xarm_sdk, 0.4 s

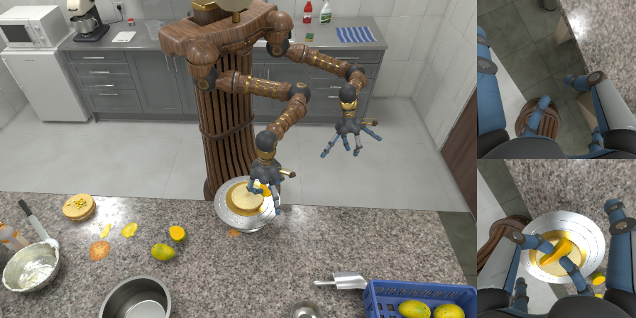R 627 -353 1083, 1 0 -100, -33 -94 0, 23, tips 0 -21 162, 121 0 175, 0 21 162, -128 0 171. L 715 131 1072, 34 -6 -94, 84 -43 34, 46, tips 0 33 179, 146 0 158, 0 -33 179, -146 0 158. Camera 1240 -949 2132, -56 43 -71, 64 77 -5
right.set_servo_cartesian([627.4, -352.6, 1083.3, -179.8, -0.3, -19.2])
right.set_gripper_position(99)
right.move_thumb(0.0, -21.1, 162.0)
right.move_index(120.6, 0.2, 174.6)
right.move_middle(0.4, 21.3, 161.9)
right.move_ring(-128.4, 0.1, 171.4)
left.set_servo_cartesian([715.0, 130.9, 1072.0, 160.3, -5.4, 65.1])
left.set_gripper_position(202)
left.move_thumb(0.0, 33.0, 179.1)
left.move_index(145.9, 0.0, 157.7)
left.move_middle(0.0, -33.0, 179.0)
left.move_ring(-145.9, 0.0, 157.7)

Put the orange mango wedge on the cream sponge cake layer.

right.set_servo_cartesian([568.1, -384.8, 1060.3, -180.1, 0.2, -21.1])
right.set_gripper_position(36)
right.move_thumb(0.0, -19.3, 160.0)
right.move_index(121.5, 0.2, 174.8)
right.move_middle(0.2, 17.1, 159.4)
right.move_ring(-132.8, 0.1, 168.4)
left.set_servo_cartesian([714.7, 130.9, 1072.0, 160.3, -5.4, 65.1])
left.set_gripper_position(201)
left.move_thumb(0.0, 33.1, 179.1)
left.move_index(145.9, 0.0, 157.8)
left.move_middle(0.0, -33.3, 179.1)
left.move_ring(-145.9, 0.0, 157.9)
